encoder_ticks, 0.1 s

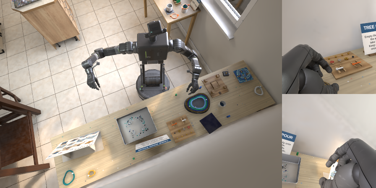R joints -15 72 55 103 101 -60 0, 423 -486 373, 49 35 -80, 85 1 53, 13, tips 15 27 125, 15 66 125, 6 43 74, -10 40 66, -21 39 60. L joints -13 37 27 130 56 -52 31, 421 331 175, 49 -49 -72, -87 -28 -40, 13, tips 15 -27 125, 15 -67 126, 7 -43 74, -10 -41 66, -21 -39 59. Torso joints 306. Base. Camera 927 -27 1588, -33 -7 -94, 1 100 -7
1872,2871,2676,3216,3192,1361,2045,13,15,27,125,15,66,125,6,43,74,-10,40,66,-21,39,60,1904,2475,2360,3531,2684,1455,2395,13,15,-27,125,15,-67,126,7,-43,74,-10,-41,66,-21,-39,59,306,0,0,2048

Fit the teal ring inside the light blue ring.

1872,2870,2677,3214,3193,1359,2043,13,15,27,125,15,67,125,6,44,74,-10,41,66,-21,39,60,1904,2474,2360,3534,2682,1454,2397,13,15,-27,125,15,-67,125,6,-44,75,-10,-41,66,-21,-39,59,306,-4,-11,2056
